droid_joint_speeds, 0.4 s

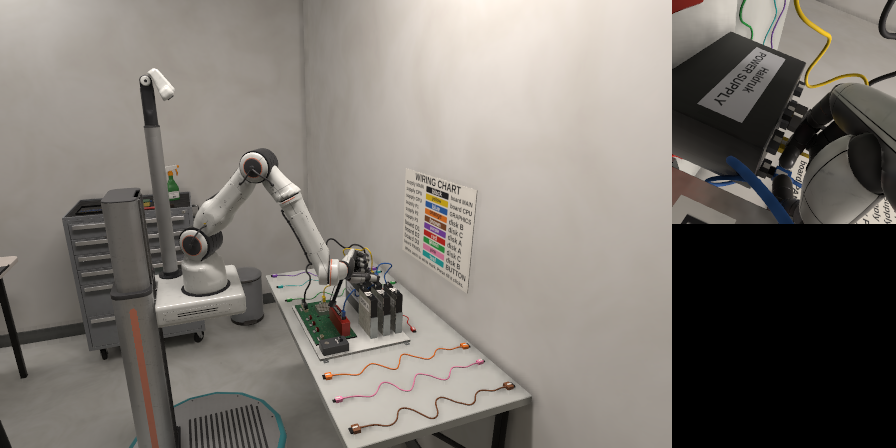R joints 34 35 118 76 80 106, 680 -123 157, 95 -1 -32, 0 100 -2, 1, tips 23 50 156, 26 81 157, 9 64 89, -14 62 79, -31 60 71. Torso joints 535. Base. Camera 36 -1452 814, 33 90 -29, 94 -34 -1

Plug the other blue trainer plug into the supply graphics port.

[0.00, 0.04, 0.04, 0.10, 0.06, -0.05, 1.00, 0.000, 0.006, -0.003, 0.000, -0.006, -0.003, 0.000, 0.000, 0.000, 0.000, 0.000, 0.000, 0.000, 0.000, 0.000, 0.000, 0.000, 0.000, 0.000]
